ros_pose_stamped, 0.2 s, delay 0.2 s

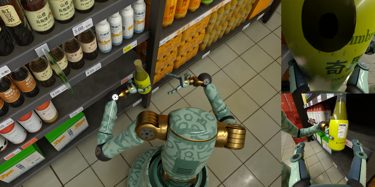R 364 97 688, -23 97 -4, 97 22 -1, 83, tips 0 -50 96, 0 49 97. L 382 202 648, 61 -79 -2, -78 -61 15, 54, tips 0 32 96, 0 -33 96. Camera -265 187 1845, 44 2 -90, 12 -99 3
right_pose: {position: {x: 0.3645, y: 0.0969, z: 0.6884}, orientation: {x: -0.452, y: -0.562, z: -0.428, w: 0.545}}
right_gripper: {position: 0.0832}
right_thumb: {thumb_x: 0.0000, thumb_y: -0.0495, thumb_z: 0.0964}
right_index: {index_x: 0.0000, index_y: 0.0490, index_z: 0.0969}
left_pose: {position: {x: 0.3820, y: 0.2022, z: 0.6476}, orientation: {x: 0.663, y: -0.263, z: 0.604, w: 0.356}}
left_gripper: {position: 0.0539}
left_thumb: {thumb_x: 0.0000, thumb_y: 0.0317, thumb_z: 0.0955}
left_index: {index_x: 0.0000, index_y: -0.0331, index_z: 0.0961}

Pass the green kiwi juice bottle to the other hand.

right_pose: {position: {x: 0.3637, y: 0.1246, z: 0.7033}, orientation: {x: -0.454, y: -0.580, z: -0.418, w: 0.532}}
left_pose: {position: {x: 0.3537, y: 0.1771, z: 0.6704}, orientation: {x: 0.633, y: -0.345, z: 0.606, w: 0.336}}
left_gripper: {position: 0.0391}
left_thumb: {thumb_x: 0.0000, thumb_y: 0.0025, thumb_z: 0.0885}
left_index: {index_x: 0.0000, index_y: 0.0132, index_z: 0.0766}
